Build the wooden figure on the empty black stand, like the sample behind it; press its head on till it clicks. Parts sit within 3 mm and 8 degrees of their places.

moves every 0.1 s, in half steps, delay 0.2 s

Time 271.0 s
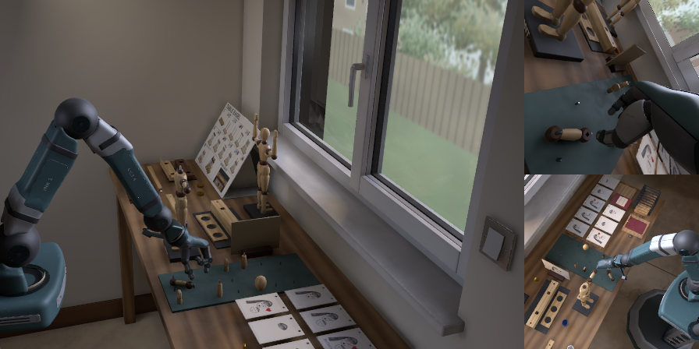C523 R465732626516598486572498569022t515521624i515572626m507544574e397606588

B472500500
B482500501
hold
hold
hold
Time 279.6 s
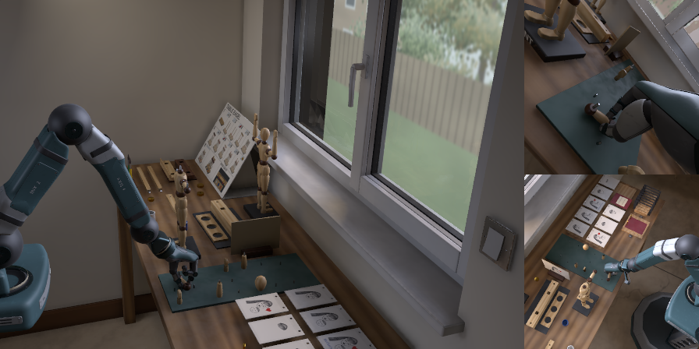C523 R455739623503600499588498547003t515534624i516559625m506545565e393609588

R498502494528538508500t500504499i500496499
R498502494529538507500i500497499m500499502
R495502494531538506500t501503499
R495502494534538503500m500499502
R495502494534536500500m500500502
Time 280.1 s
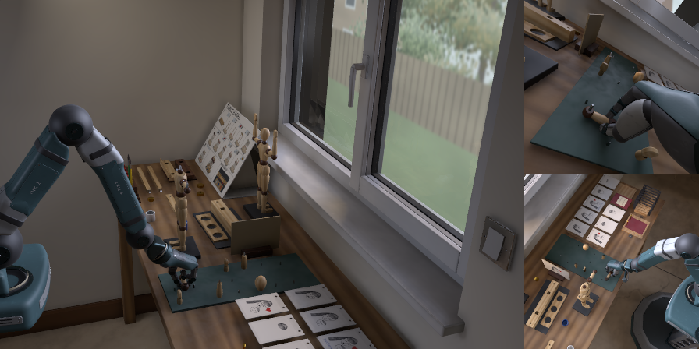C523 R454739623498597525599498513003t515534624i516559625m506544566e394609587

R496502495534534497500
R495502497533530496500
R495504497530524496500
R496502498520516496500
R497502500512508498500
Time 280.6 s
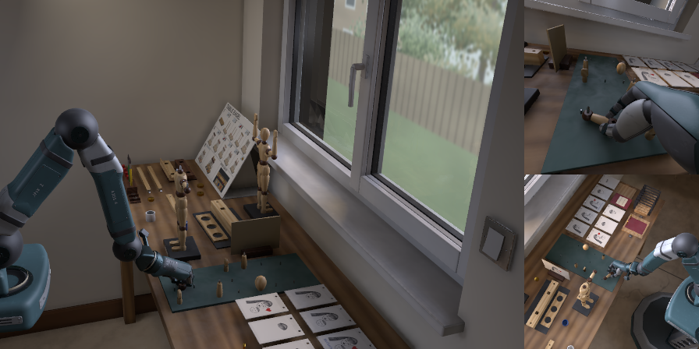C523 R453739623511585552598498483003t516533624i516559625m506544568e397612587

R501500502497496500500
R504498502481486503500
R504498502478484505500
R503498500487490503500
hold
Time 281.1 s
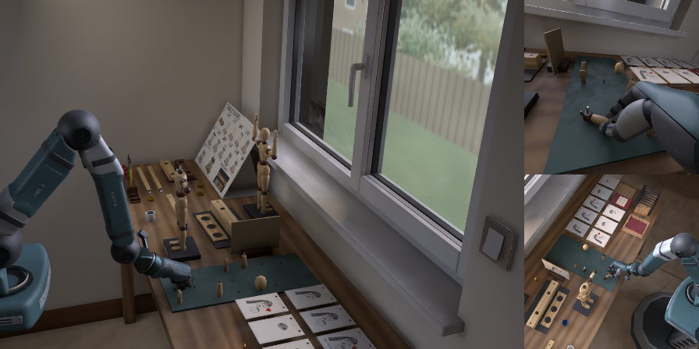C523 R454739623510585551599498483003t516533624i516559625m506544568e398612588

hold
hold
R493470514500496500500
R485440526500494500500
R474420540500488500500
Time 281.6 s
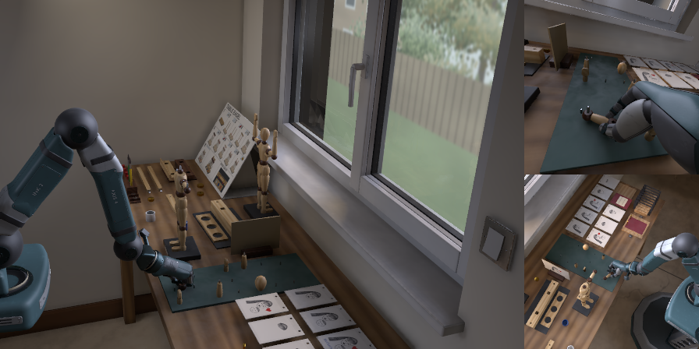C523 R453739623508587548599499486003t516533624i516559625m506544568e397611587

R468416552500486500500
R467412561500484500500
R466410562500482500500
R464408564500482500500
R463410565501484502500t500505499i501495499
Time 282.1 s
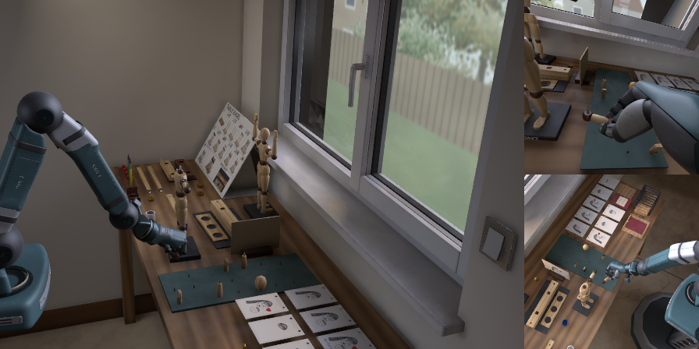C523 R447718635503587549600498498003t516533624i516559625m506544568e378601582

R463410565501484502500m500500499
R464412564500482500500t500506499i501494498m500500498
R466410565500482500500i501493498
R467412567501484502500m500501498
R471414571501484502500i501494498
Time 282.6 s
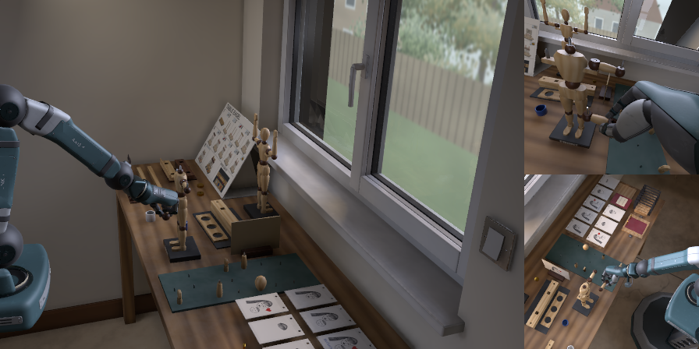C523 R438694650495587548599498513003t516533624i516559625m506544567e361595574

R479416578502484499500t500507498
R491426586502486499500
R504436593501488502500
R524456597501492502500
R538476596500494500500
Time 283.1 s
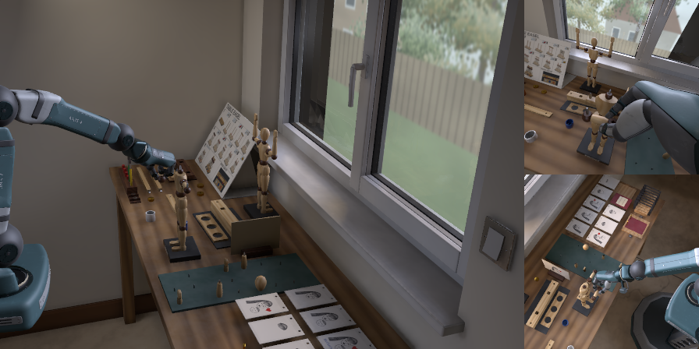C523 R433673670489587548596498527003t515534624i516559625m506545565e357595573

R540498579502496499500
R532512557502498499500
R516512528
R505506509t500505499i500495499
Rt500504499i500497499m500499501
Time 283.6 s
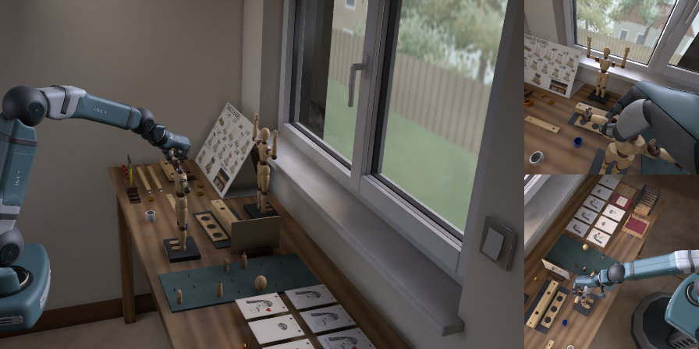C523 R441670690486587547595499531003t515534624i516559625m506545565e368599587

hold
Rm500499502
R502504499504504502500
R500510497508508504500
R500512497
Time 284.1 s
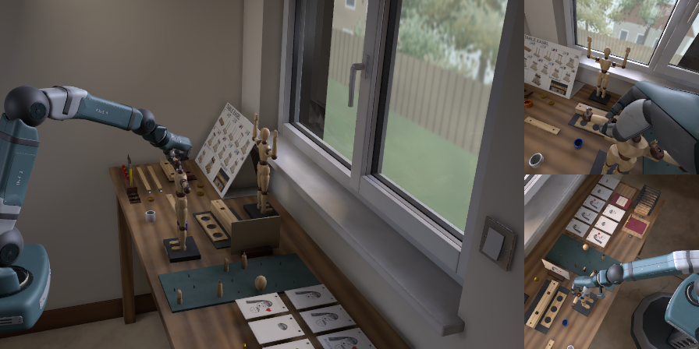C523 R441670690486587547595498531003t515534624i516559625m507544567e369599588

R502512499
R502512499
R500512500
hold
hold
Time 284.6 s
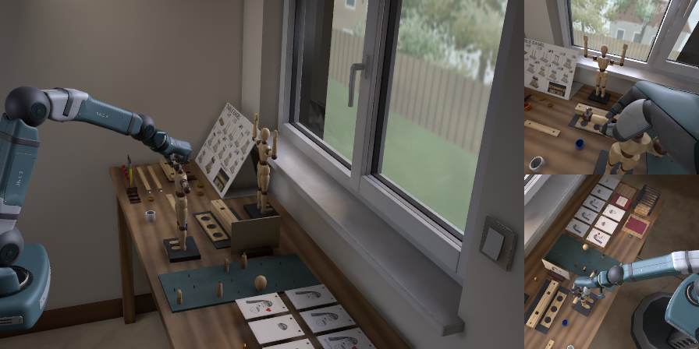C523 R442674690487585551596499527003t515534624i516559625m507544567e369600589

hold
R499510498
R499520498
R500516500
R500506500
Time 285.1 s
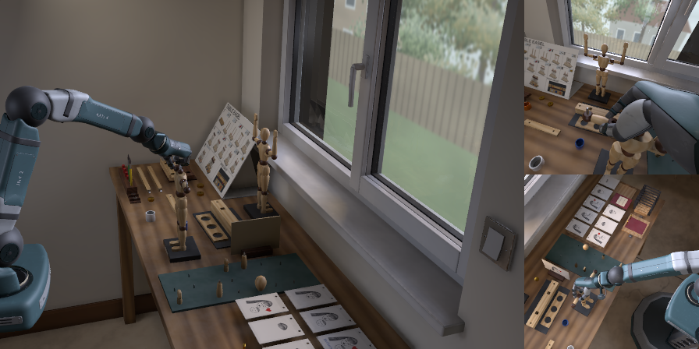C523 R441675690487585551596499527003t515534624i516559625m507544567e369600589

hold
hold
Rt501503499m500500501
Rt500501500i500499500m500500501
Rt500499500i500501500m500500499
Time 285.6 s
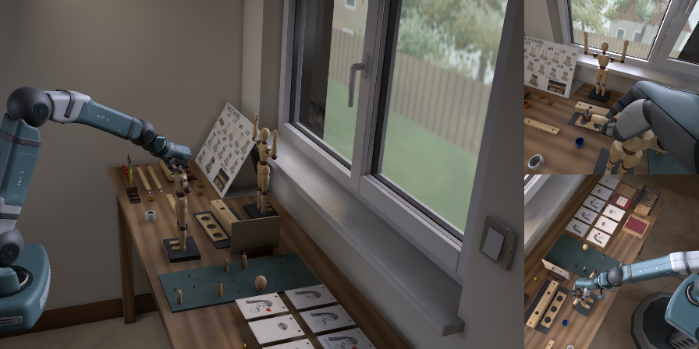C523 R441677690487585551596499527003t515534624i516559625m507544567e370600590

Rt500497500i500503500m500500499
Rt500495500i500505500
Rt500494500i499506500m500500502
Rt500496500m500499504
Rm500498504
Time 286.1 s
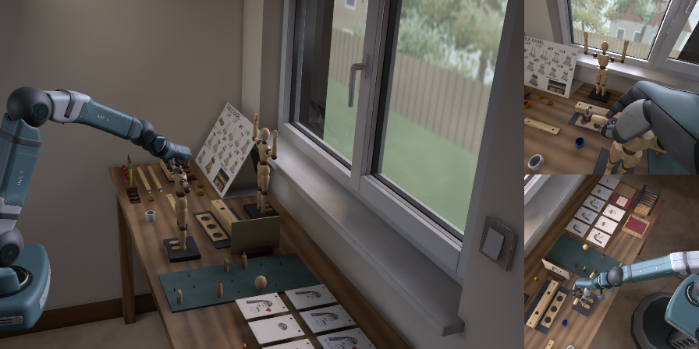C523 R441677690487585551596499527009t515530624i516563625m507544567e370600590

Rm500499504
hold
hold
R515476493497502500500t500499500i500501500m500501501
R534456485495502497500
R562456474491502495500m499501501
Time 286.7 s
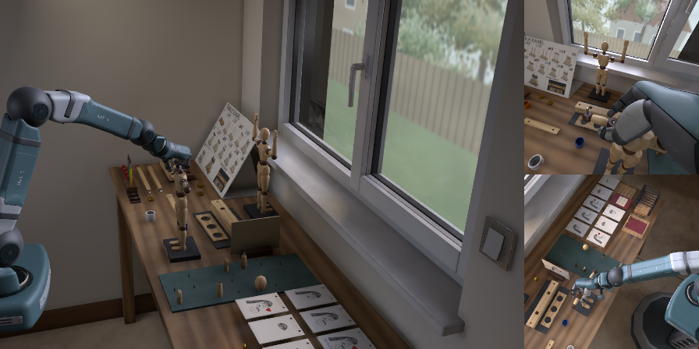C523 R441677690487585551596499527013t515527624i515567626m507542573e370600590

R585474461488502492500m499501501
R591494447485502492500
R583512434482500491500
R565530422482500491500
R552546415484500493500
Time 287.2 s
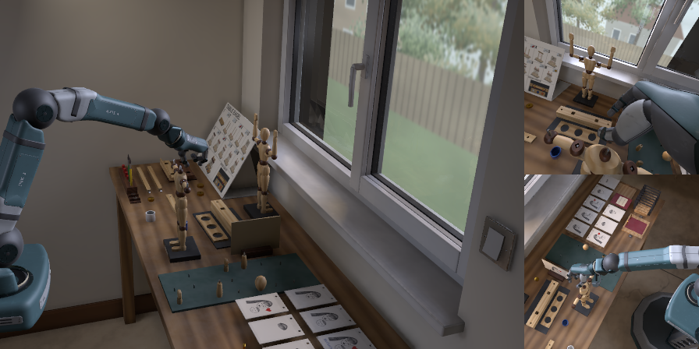C523 R458670682492590543597497526014t515526624i515568626m506543574e374601589

R539556413484498493500
R532560413482498494500
R526566413483498496500
R522568414483498496500
R519568414486498496500
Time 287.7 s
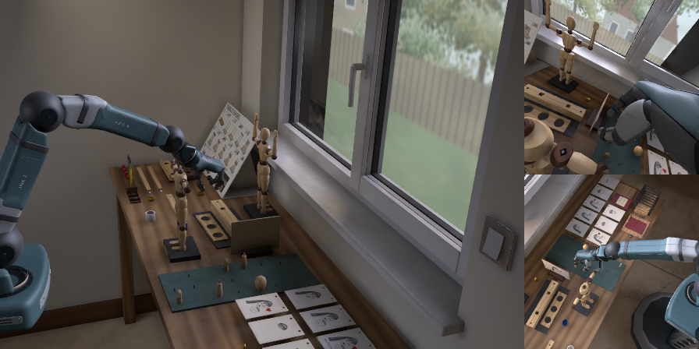C523 R470682660497596529596495528014t515526624i515568626m506543574e378602586

R519568414485500497500
R519568414485500497500
R520568415485498497500
R520570415485498497500
R520568415484498500500
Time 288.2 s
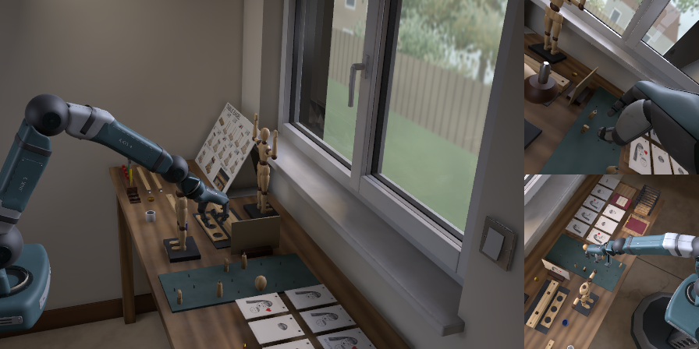C523 R475698641500599517595495530014t515526624i515568626m506543574e383603583

R520570415484500500500
R517572421487500500500
R512572446492500499500
R507566471
R503542487497500500500
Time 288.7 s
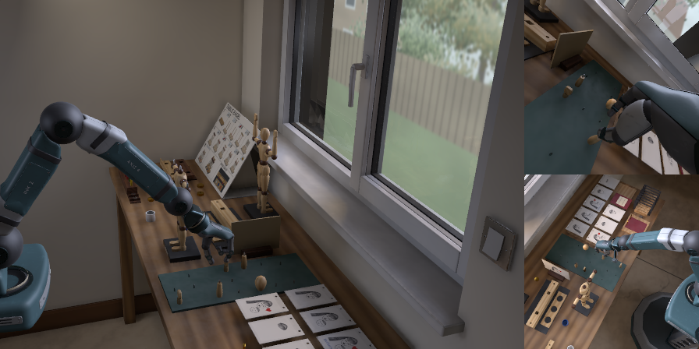C523 R480718617500600502595499531014t515526624i515568626m506543574e392607581

R501516494
hold
hold
R500514500
R500528500
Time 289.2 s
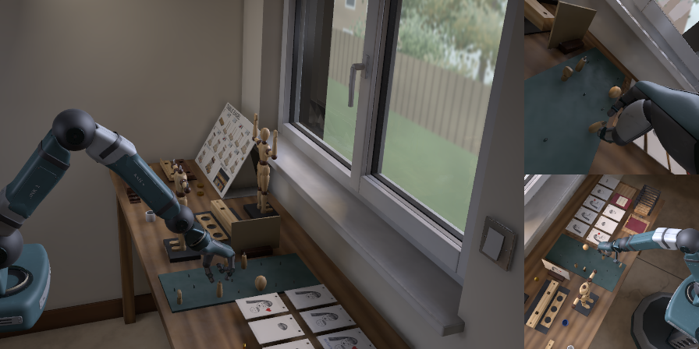C523 R481727613500600500595499531014t515526624i515568626m506543574e397610582

R500536500
R501532502
R500520500
hold
hold
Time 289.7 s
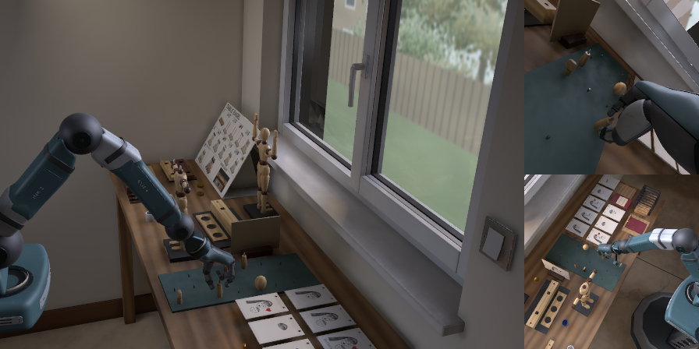C523 R481734613500600500595500531014t515526624i515568626m506543574e401613583

hold
Rt500505500i500494500
hold
Ri500494500
Rt500504500i501493500
Rt500504500i501494500
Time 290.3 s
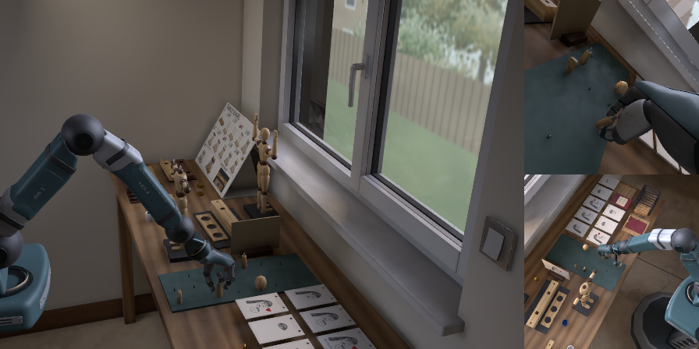C523 R481735613500600500595499531009t515529624i515564626m506544574e402614583

Rt500504500i501493500
Rt500503499i500496498
Rt501507498i501492497m500500498
Rt501511496i502489495m501500497
Ri502490496
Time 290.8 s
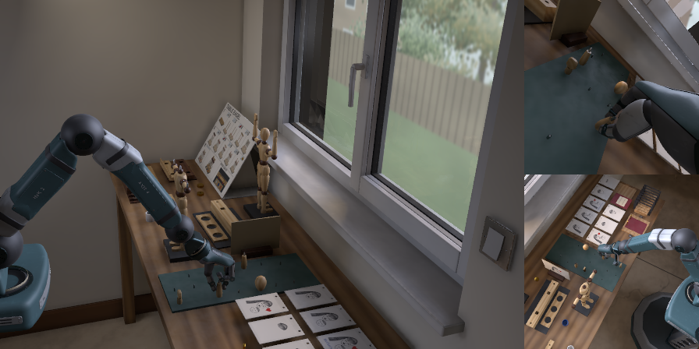C523 R481734613501600500595499531005t515532625i516559627m506544574e402614583

Rt501512497i502489497m500500497
Rm500500497
Rm500500497
R500494500
R500470500t502511497m500500497
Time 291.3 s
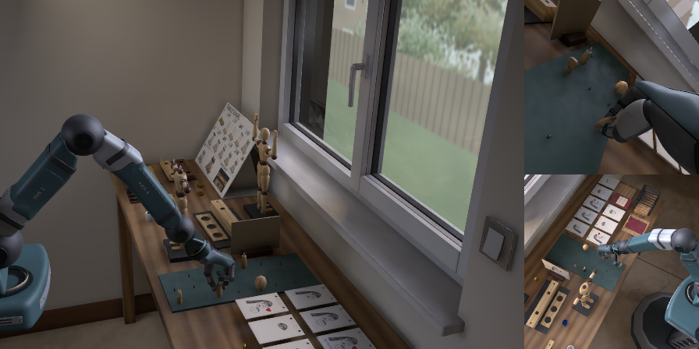C523 R481735613501600500595499531003t515533624i516559626m506544570e402614583

R498438501
R495412507500498500500
R492400515500496500500i501489496m500500497
R483400527500494500500
R474404540500490500500
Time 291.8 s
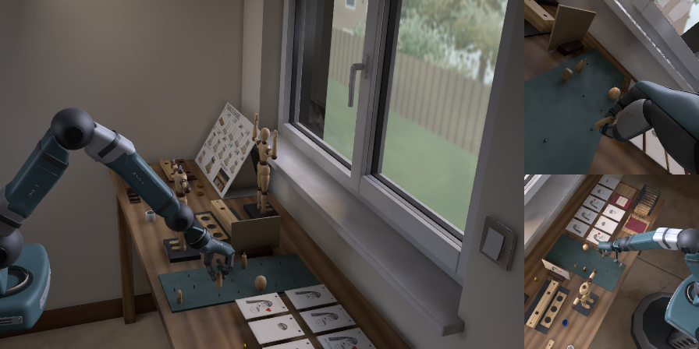C523 R480724614501600500595499532003t515533624i516558626m507544566e395609581

R467412551500488500500t503511497m500501498
R462416558500486500500
R462418560500486500500
R462418563500484500500
R459420563501484502500
